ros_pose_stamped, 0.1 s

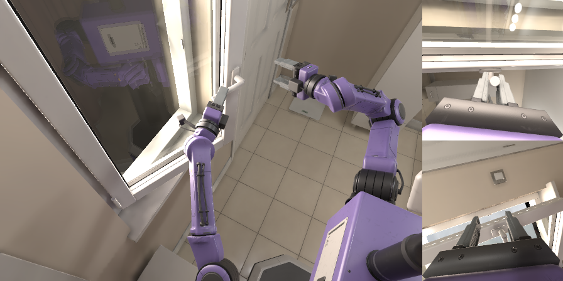R 463 -409 1349, 88 -40 -26, -22 16 -96, 56. L 591 -264 1315, 16 -98 12, -18 9 98, 21. Camera 327 265 1901, 29 -49 -82, -87 -49 -1
right_pose: {position: {x: 0.4625, y: -0.4089, z: 1.3493}, orientation: {x: -0.413, y: 0.678, z: -0.502, w: 0.344}}
right_gripper: {position: 0.0559}
left_pose: {position: {x: 0.5910, y: -0.2635, z: 1.3151}, orientation: {x: 0.663, y: -0.003, z: 0.123, w: 0.738}}
left_gripper: {position: 0.0210}

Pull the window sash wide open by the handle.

right_pose: {position: {x: 0.4601, y: -0.4087, z: 1.3502}, orientation: {x: -0.413, y: 0.678, z: -0.502, w: 0.344}}
left_pose: {position: {x: 0.5579, y: -0.2456, z: 1.3179}, orientation: {x: 0.663, y: -0.030, z: 0.092, w: 0.743}}
left_gripper: {position: 0.0000}
